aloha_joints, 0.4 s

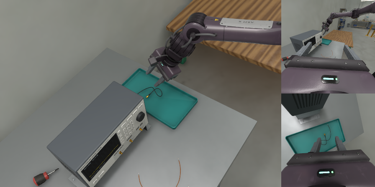R joints 61 64 -66 75 -52 -6 -152, 636 -416 152, 51 14 -85, 79 -45 41, 47. L joints -21 70 7 117 -32 48 -135, 417 173 300, 21 -98 -7, -98 -20 -5, 110. Torso joints 837. Base. Camera 279 138 906, 38 -49 -78, -87 -47 -13
[-0.372, 1.216, 0.130, 2.042, -0.554, 0.832, -2.359, 1.00, 1.069, 1.116, -1.153, 1.307, -0.913, -0.099, -2.660, 0.43, 0.837, 0.000, 0.000, 0.000]

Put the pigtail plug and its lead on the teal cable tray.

[-0.371, 1.216, 0.129, 2.042, -0.554, 0.831, -2.358, 1.00, 1.108, 1.149, -1.130, 1.352, -0.982, -0.099, -2.630, 0.46, 0.837, 0.000, 0.000, 0.000]
